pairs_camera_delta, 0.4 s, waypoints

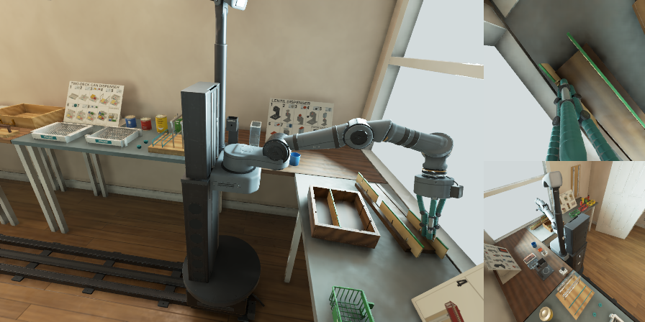R 632 248 774, 2 99 13, -100 2 3, 9. Base. Camera 580, 6 -89 -46

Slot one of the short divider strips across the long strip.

position x=-9 y=-53 z=-26 rotation rx=-0.1 ry=-0.3 rz=-0.4 grip=-9 | base forward=+1 left=+0 turn_left=+0.0
